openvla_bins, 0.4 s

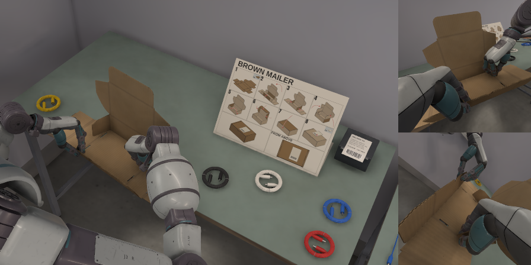R -196 108 1588, 9 57 82, -79 -46 41, 0, tips 22 41 152, 30 56 153, 6 60 152. L -417 57 1570, 32 76 56, -65 61 -45, 0, tips 21 -43 152, 30 -60 154, 7 -62 153. Base. Camera 2053, 3 -69 -72

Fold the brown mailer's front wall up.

128 130 130 128 128 128 0 128 128 128 128 128 128 128 128 128 129 141 116 128 114 114 1 128 128 128 128 128 128 128 128 128 128 128 128
